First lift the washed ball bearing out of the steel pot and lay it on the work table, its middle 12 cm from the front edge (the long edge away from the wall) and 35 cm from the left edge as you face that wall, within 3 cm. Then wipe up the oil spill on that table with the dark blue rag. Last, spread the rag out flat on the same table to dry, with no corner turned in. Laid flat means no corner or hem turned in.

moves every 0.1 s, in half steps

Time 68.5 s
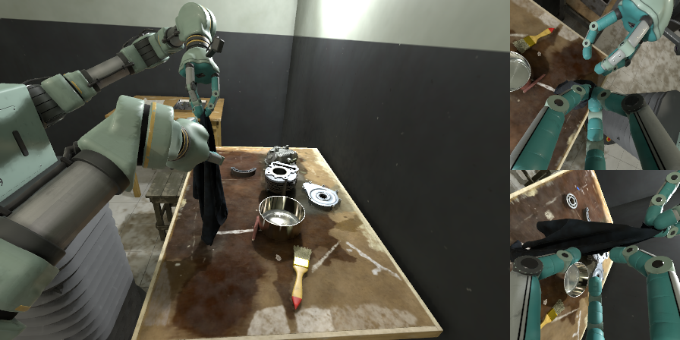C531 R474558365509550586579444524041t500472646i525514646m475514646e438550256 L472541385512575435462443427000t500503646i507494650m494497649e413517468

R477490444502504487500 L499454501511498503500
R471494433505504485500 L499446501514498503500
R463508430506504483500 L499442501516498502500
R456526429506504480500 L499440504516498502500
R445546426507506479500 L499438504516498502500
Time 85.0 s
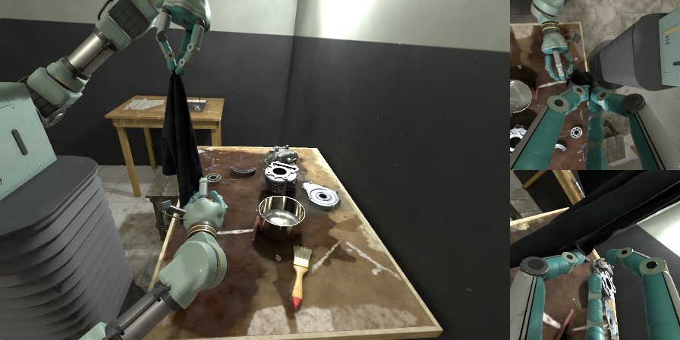C531 R473593375486504599585450514029t500477647i520511646m480511646e428604272 L460517381476588460418459460000t500502645i506493650m493497649e417494436

hold
hold
hold
hold
hold
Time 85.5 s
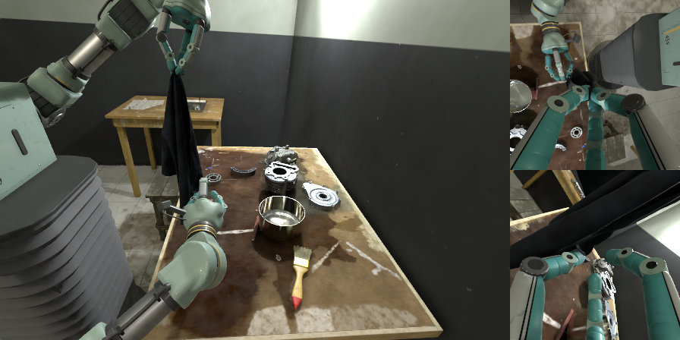C531 R473593375486504599585450514029t500477647i520511646m480511646e428604272 L460517381476588460418459460000t500502645i506493650m493497649e417494436

hold
hold
hold
hold
hold
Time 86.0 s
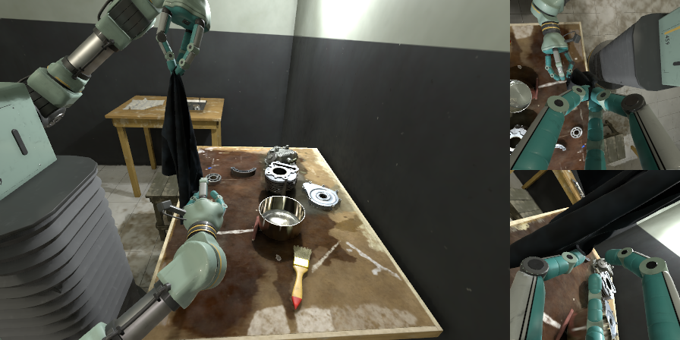C531 R473593375486504599585450514029t500477647i520511646m480511646e428604272 L460517381476588460418459460000t500502645i506493650m493497649e417494436

hold
hold
hold
hold
hold
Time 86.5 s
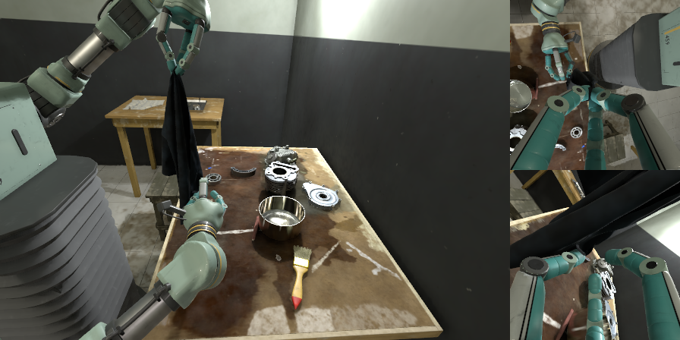C531 R473593375486504599585450514029t500477647i520511646m480511646e428604272 L460517381476588460418459460000t500502645i506493650m493497649e417494436

hold
hold
hold
hold
hold
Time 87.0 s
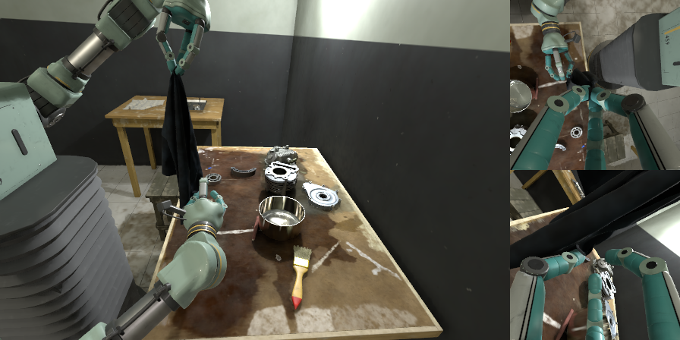C531 R473593375486504599585450514029t500477647i520511646m480511646e428604272 L460517381476588460418459460000t500502645i506493650m493497649e417494436

hold
hold
hold
hold
hold
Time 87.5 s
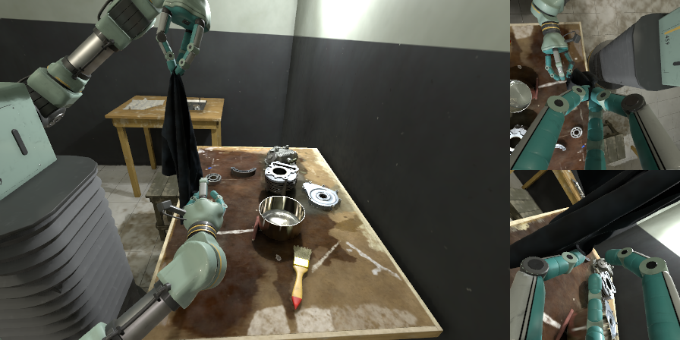C531 R473593375486504599585450514029t500477647i520511646m480511646e428604272 L460517381476588460418459460000t500502645i506493650m493497649e417494436

hold
hold
hold
R497500500
R496506501
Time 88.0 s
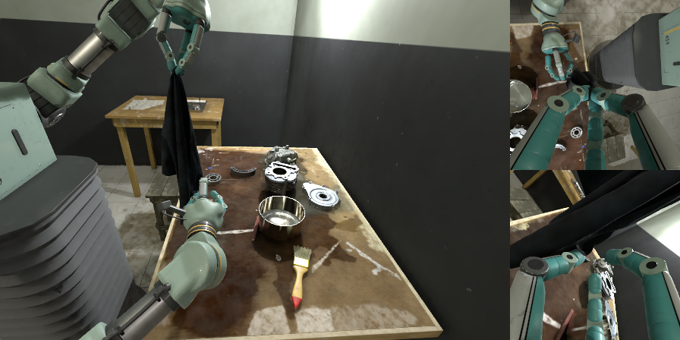C531 R473593375486504599585450514029t500477647i520511646m480511646e428604272 L460517381476588460418459460000t500502645i506493650m493497649e417494436

R497514503
R499518504
R500518503
R499514501
hold
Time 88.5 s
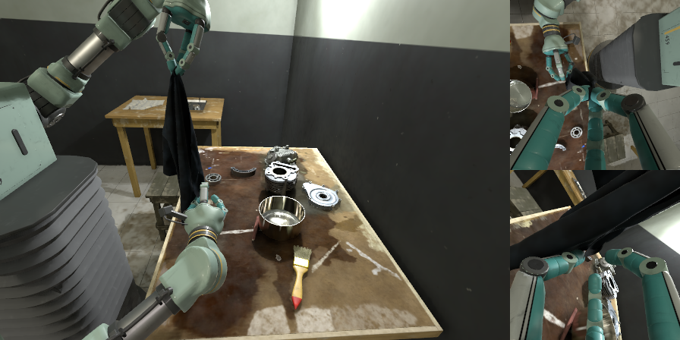C531 R473597375486504599585450514029t500477647i520511646m480511646e427606273 L460517381476588460418459460000t500502645i506493650m493497649e417494436

hold
hold
hold
hold
hold
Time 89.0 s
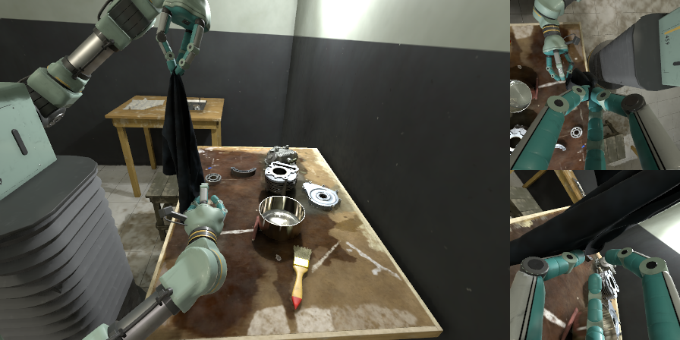C531 R473597375486504599585450514029t500477647i520511646m480511646e427606274 L460517381476588460418459460000t500502645i506493650m493497649e417494436

hold
hold
hold
hold
hold
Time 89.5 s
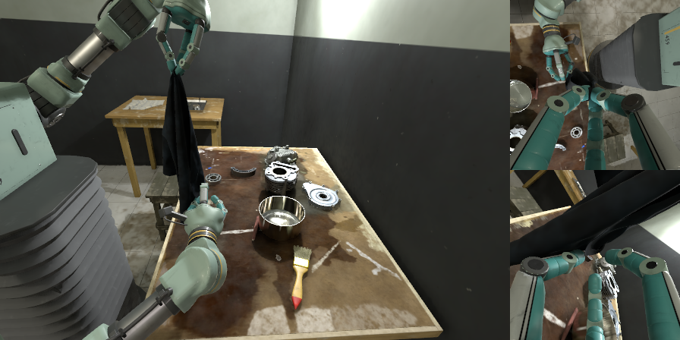C531 R473597375486504599585450514029t500477647i520511646m480511646e427606274 L460517381476588460418459460000t500502645i506493650m493497649e417494436

hold
hold
hold
hold
hold
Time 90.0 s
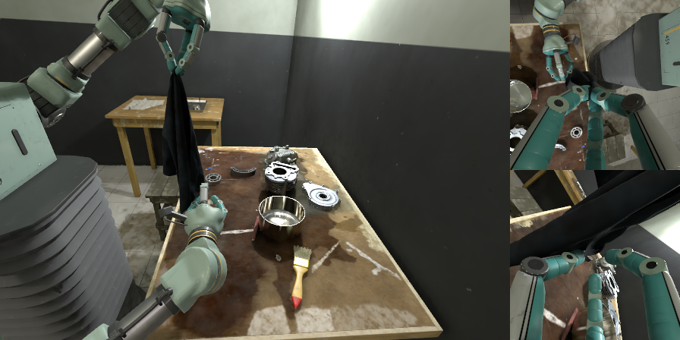C531 R473597375486504599585450514029t500477647i520511646m480511646e427606274 L460517381476588460418459460000t500502645i506493650m493497649e417494436

hold
hold
hold
hold
hold
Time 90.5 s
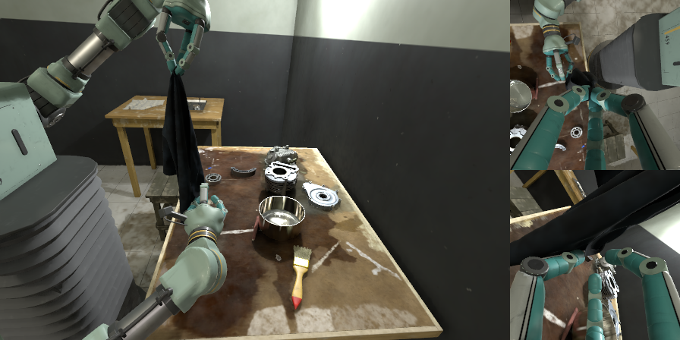C531 R473597375486504599585450514029t500477647i520511646m480511646e427606274 L460517381476588460418459460000t500502645i506493650m493497649e417494436

hold
hold
hold
hold
hold
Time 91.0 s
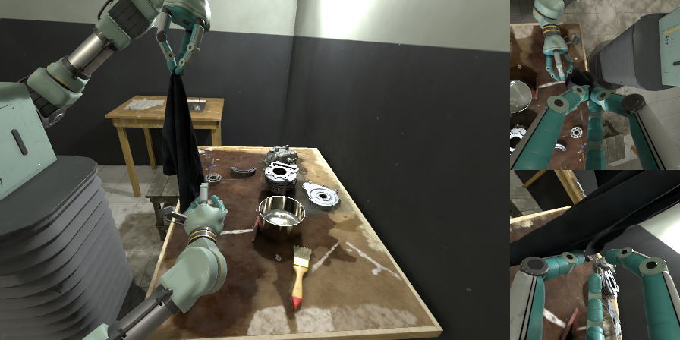C531 R473597375486504599585450514029t500477647i520511646m480511646e427606274 L460517381476588460418459460000t500502645i506493650m493497649e417494436

hold
hold
hold
hold
hold
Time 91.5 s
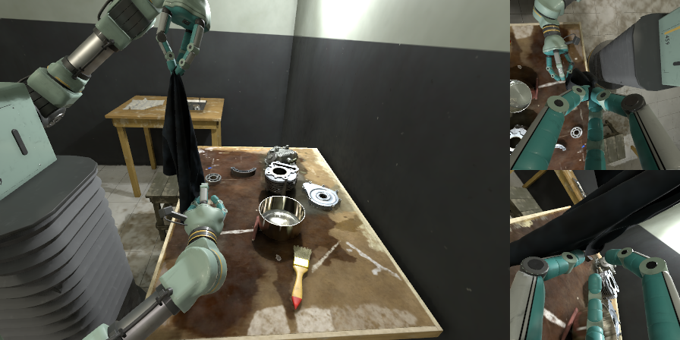C531 R473597375486504599585450514029t500477647i520511646m480511646e427606274 L460517381476588460418459460000t500502645i506493650m493497649e417494436

hold
hold
hold
hold
hold
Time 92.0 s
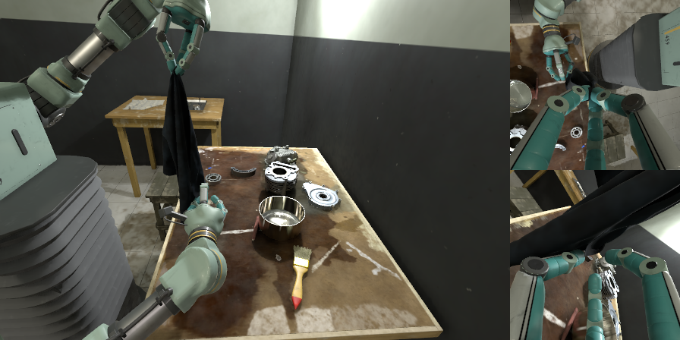C531 R473597375486504599585450514029t500477647i520511646m480511646e427606274 L460517381476588460418459460000t500502645i506493650m493497649e417494436

hold
hold
hold
hold
hold
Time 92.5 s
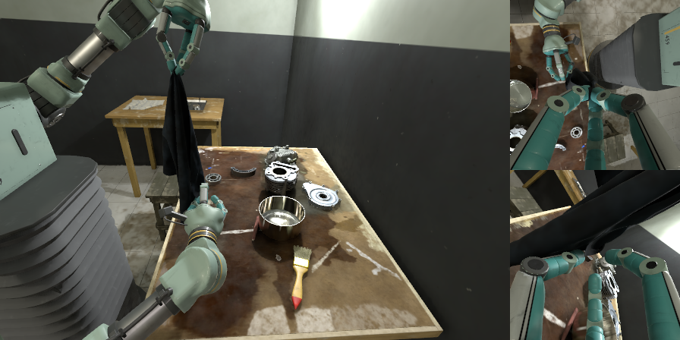C531 R473597375486504599585450514029t500477647i520511646m480511646e427606274 L460517381476588460418459460000t500502645i506493650m493497649e417494436

hold
hold
hold
hold
hold
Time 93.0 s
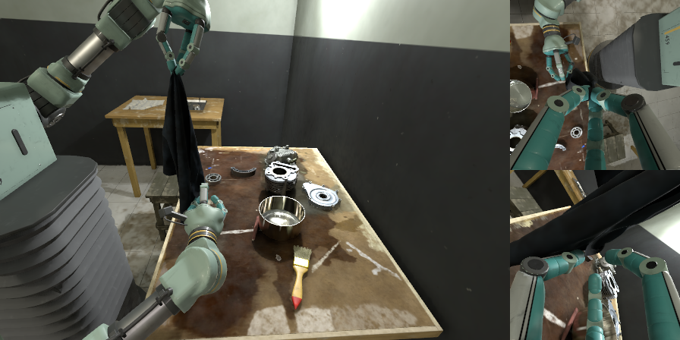C531 R473597375486504599585450514029t500477647i520511646m480511646e427606274 L460517381476588460418459460000t500502645i506493650m493497649e417494436

hold
hold
hold
hold
hold
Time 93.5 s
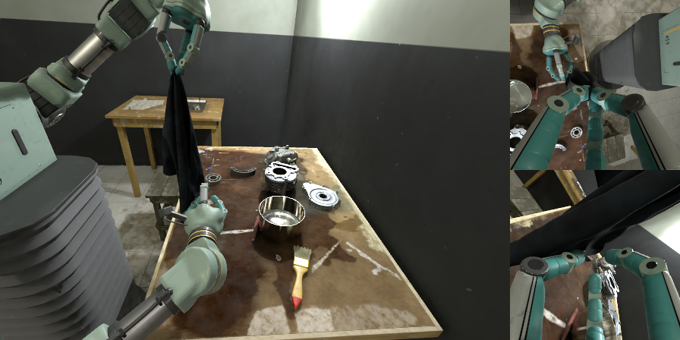C531 R473597375486504599585450514029t500477647i520511646m480511646e427606274 L460517381476588460418459460000t500502645i506493650m493497649e417494436

hold
hold
hold
hold
hold
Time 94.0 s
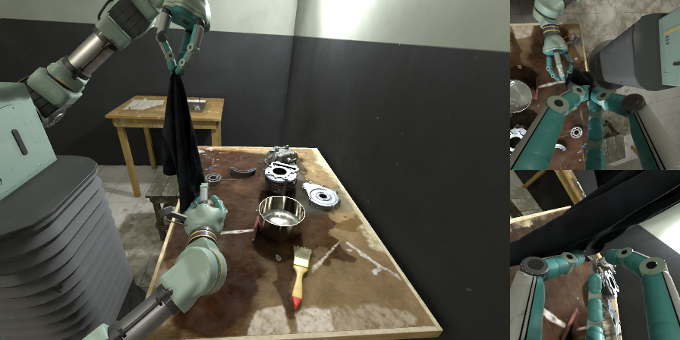C531 R473597375486504599585450514029t500477647i520511646m480511646e427606274 L460517381476588460418459460000t500502645i506493650m493497649e417494436

hold
hold
hold
hold
hold
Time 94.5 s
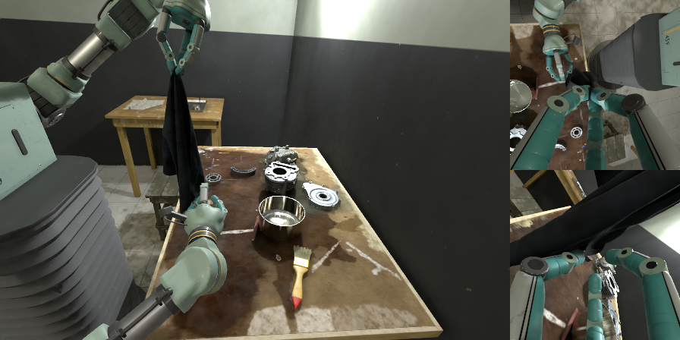C531 R473597375486504599585450514029t500477647i520511646m480511646e427606274 L460517381476588460418459460000t500502645i506493650m493497649e417494436

hold
hold
hold
hold
R497496503501496496500
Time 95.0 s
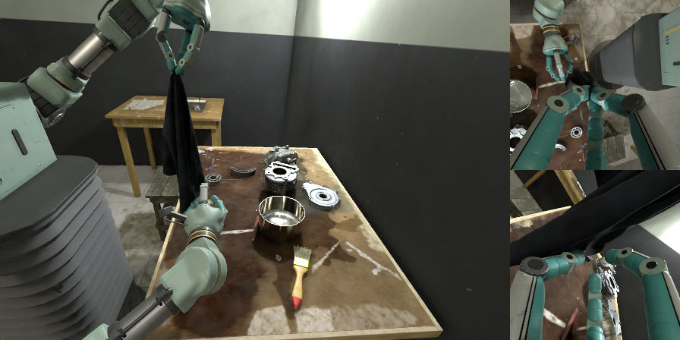C531 R473597375486504599585450514029t500477647i520511646m480511646e427606274 L460517381476588460418459460000t500502645i506493650m493497649e417494436

R496496504502492490500
R493494507505486482500
R491494508506480477500
R490494510508476473500
R491492511508476470500
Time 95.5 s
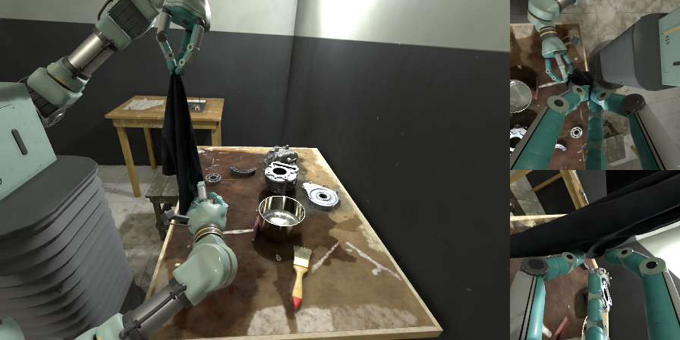C531 R472596377474503596575438522029t500477647i520511646m480511646e430605279 L460517381476588460418459460000t500502645i506493650m493497649e417494436

R493494510506480475500e519492546
R493494507505484482500e513498540
R494496503502490490500 L496498499
hold
R497496500
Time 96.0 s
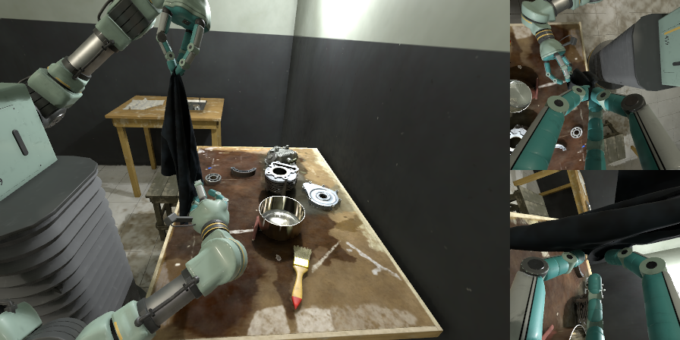C531 R471596378465504594566429527029t500477647i520511646m480511646e432605285 L460517381476588460418459460000t500502645i506493650m493497649e417494435

hold
hold
hold
hold
hold
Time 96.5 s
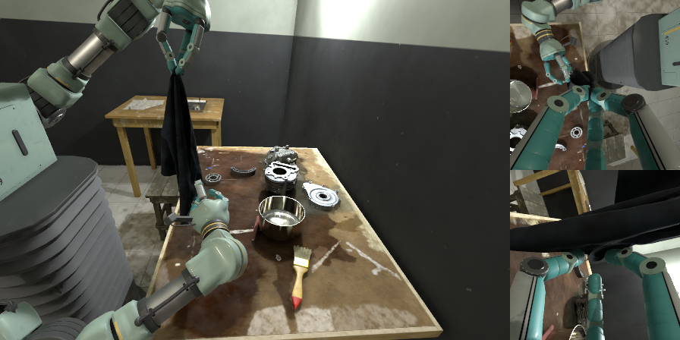C531 R471596378465504594566430527029t500477647i520511646m480511646e432604285 L460517381476588460418459460000t500502645i506493650m493497649e417494435

R497498500
hold
hold
hold
hold
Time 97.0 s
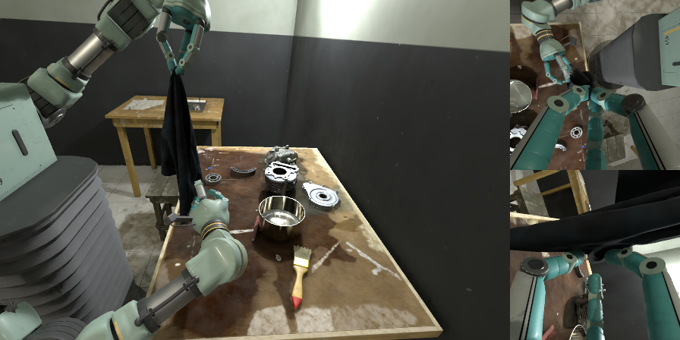C531 R471596378465504594566430527029t500477647i520511646m480511646e432605285 L460517381476588460418459460000t500502645i506493650m493497649e417494435

R504496490500502503500t500497500i503502500m498502500
R512496480497502508500e501498501
R523492464494504517500e503494500
R529488455493506524500e506492497
R526472458491506528500e506488492
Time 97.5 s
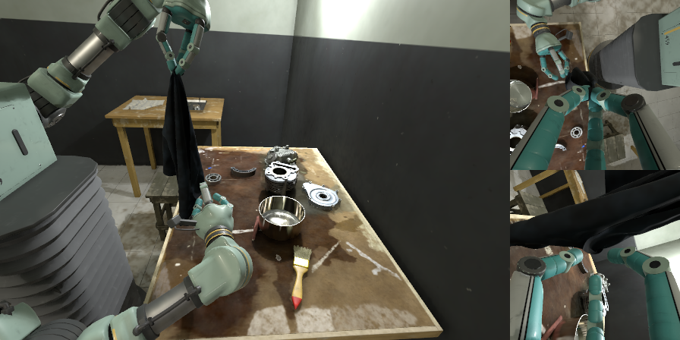C531 R475595372468503595573438527035t500474647i522513646m478513646e432604284 L460517381476588460418459460000t500502645i506493650m493497649e417494435

R518456466490508532500e509482483
R503434483488508534500
R493418493487510538500
R487408501487508538500
R484404504487508538500
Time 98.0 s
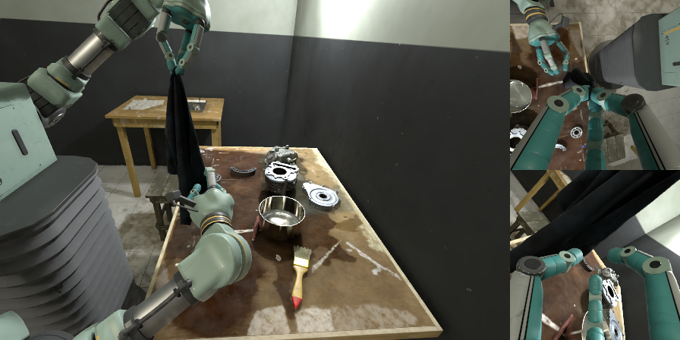C531 R476580369473504596589462527035t500474647i523513646m478513646e434599278 L460517381476588460418459460000t500502645i506493650m493497649e417494436

R486404505487508538500
R484404504488510539500
R484404504488510539500
R484408504489510538500
R487422504490508532500
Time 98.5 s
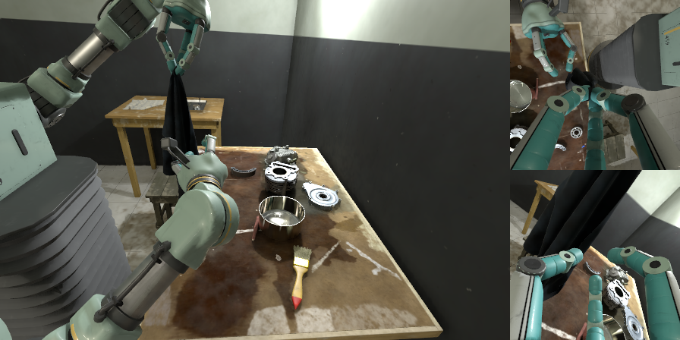C531 R473561370478506597597491522035t500474647i523513646m478513646e438587271 L460517381476588460418459460000t500502645i506493650m493497649e417494436

R490442504493506524500
R493464501496502513500
hold
hold
R497498500500500500500
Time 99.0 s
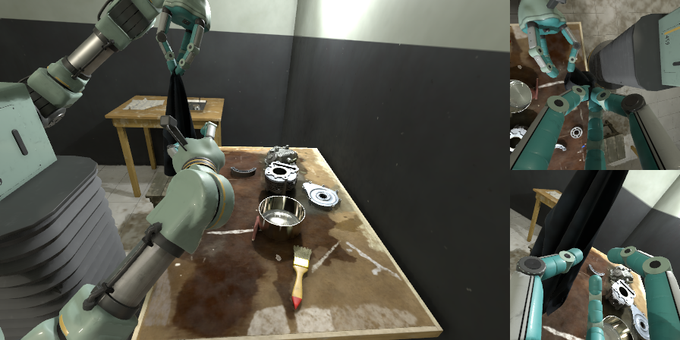C531 R473555370479507597598500521035t500474647i523513646m478513646e439581269 L460517381476588460418459460000t500502645i506493650m493497649e417494436

hold
hold
hold
hold
hold
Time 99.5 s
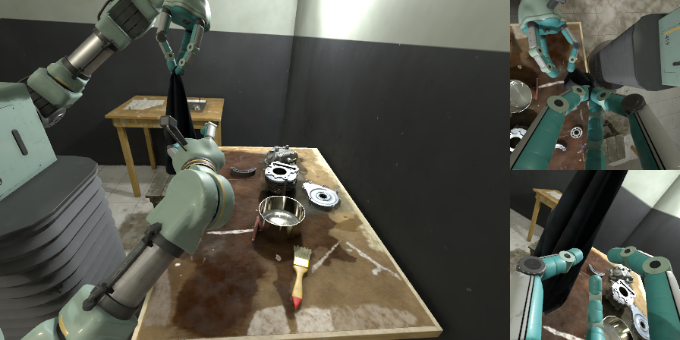C531 R473555370479507598598500521035t500474647i523513646m478513646e439582269 L460517381476588460418459460000t500502645i506493650m493497649e417494436

hold
hold
hold
hold
hold
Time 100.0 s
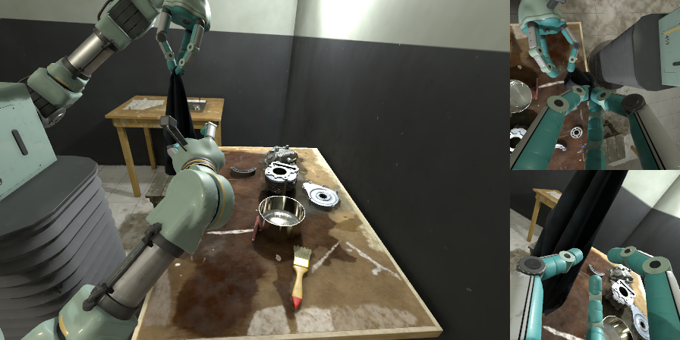C531 R473555370479507598598500521035t500474647i523513646m478513646e439582269 L460517381476588460418459460000t500502645i506493650m493497649e417494436

hold
hold
hold
hold
hold
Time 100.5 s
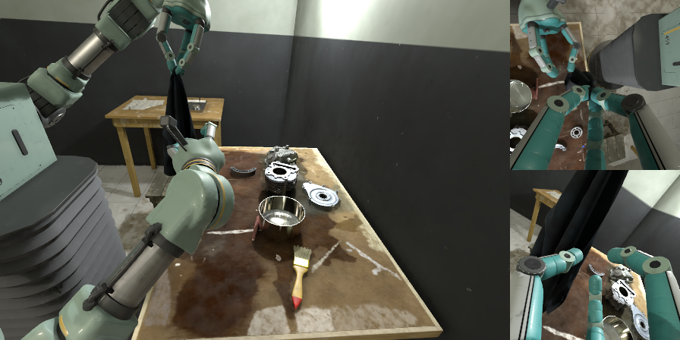C531 R473555370479507598598500521035t500474647i523513646m478513646e439582269 L460517381476588460418459460000t500502645i506493650m493497649e417494436

hold
hold
hold
hold
hold
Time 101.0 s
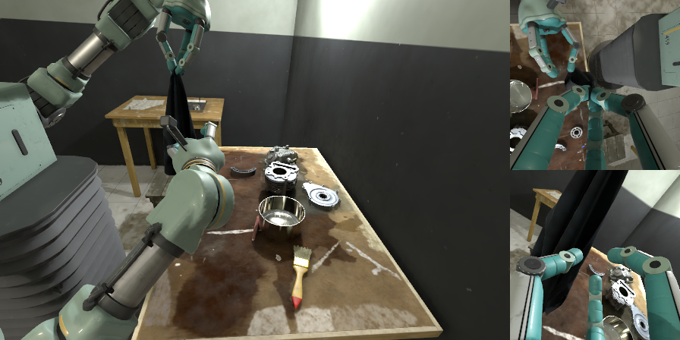C531 R473555370479507597598500521035t500474647i523513646m478513646e439582269 L460517381476588460418459460000t500502645i506493650m493497649e417494436

hold
hold
hold
hold
hold
